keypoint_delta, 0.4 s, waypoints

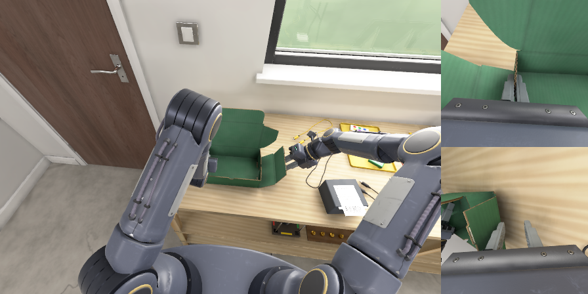R 261 717 457, -60 80 6, 79 60 -9, 36. L -60 724 506, 11 63 77, 99 0 -14, 2. Base. Head 6 52. Camera 766, 0 79 61, 100 0 0

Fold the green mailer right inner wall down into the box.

R453477505478470503474488504 L501506498495496504504496503 B500500500 E499500
